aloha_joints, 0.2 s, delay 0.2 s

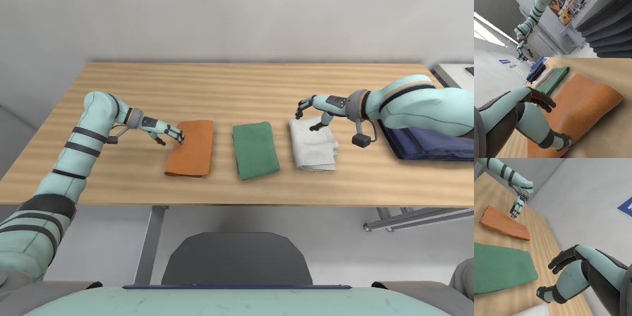R joints 63 89 -61 129 78 -34 32, 454 -190 990, 18 18 -97, 68 69 25, 35, tips 13 15 104, 18 63 105, 4 63 105. L joints 33 41 -10 85 127 -106 -37, 477 225 861, 0 -24 -97, 1 97 -24, 54, tips 12 -6 105, 18 -73 105, 3 -73 105. Torso joints 243. Base. Head 0 53. Camera 130 0 1352, 50 0 -87, 0 -100 0
[0.570, 0.708, -0.180, 1.489, 2.210, -1.853, -0.649, 0.68, 0.012, -0.006, 0.105, 0.018, -0.073, 0.105, 0.003, -0.073, 0.105, 1.097, 1.546, -1.073, 2.259, 1.370, -0.591, 0.565, 0.44, 0.013, 0.015, 0.104, 0.018, 0.063, 0.105, 0.004, 0.063, 0.105, 0.243, 0.000, 0.000, 0.000, 0.000, 0.920]

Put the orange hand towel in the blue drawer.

[0.557, 0.667, -0.192, 1.436, 2.152, -1.835, -0.714, 0.67, 0.012, -0.006, 0.105, 0.018, -0.073, 0.105, 0.003, -0.073, 0.105, 1.097, 1.546, -1.072, 2.260, 1.370, -0.591, 0.565, 0.44, 0.013, 0.015, 0.105, 0.018, 0.063, 0.105, 0.004, 0.063, 0.105, 0.243, 0.000, 0.000, 0.000, 0.000, 0.920]
